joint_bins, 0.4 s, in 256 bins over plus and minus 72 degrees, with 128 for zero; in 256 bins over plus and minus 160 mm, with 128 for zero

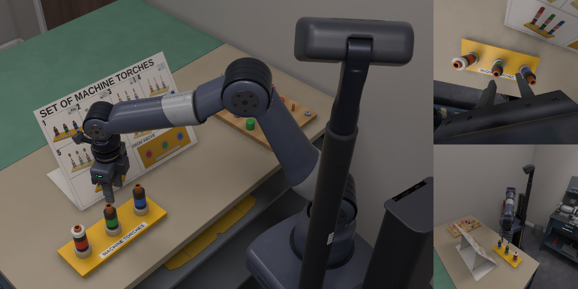R joints -50 40 66 0 74 6, 397 406 153, 0 1 -100, 69 -72 0, 45. Torso joints 520. Base. Camera -514 693 1147, 62 -40 -67, -54 -84 0

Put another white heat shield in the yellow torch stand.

145 116 149 128 119 107 104 128 128 128 128
